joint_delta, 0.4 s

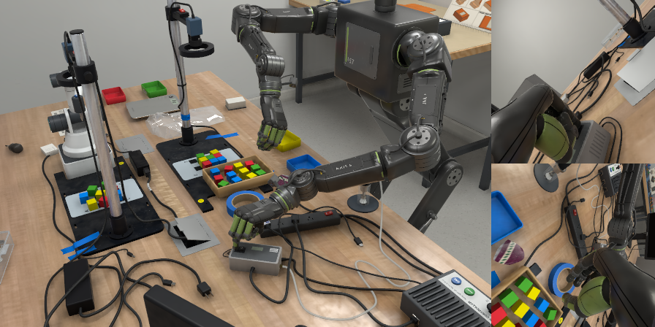R joints 97 16 -103 99 79 -51 -19, 474 55 150, 44 -19 -88, -11 96 -26, 17, tips 15 31 124, 21 63 125, 4 63 125, -13 64 121, -27 65 109. L joints 56 44 -75 73 -9 -32 78, 691 315 48, 54 17 -83, -84 9 -53, 0, tips 21 -44 80, 17 -49 125, 6 -44 74, -10 -40 66, -22 -39 60. Torso joints 428. Base. Camera 1064 1195 846, -36 -78 -51, -89 44 -5

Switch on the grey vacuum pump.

R500500500499501500499501i500500500m500501500r500499500l500500500 L499500502500500500500500t500500501i499500500m500500500r500500500l501501501 B500500500
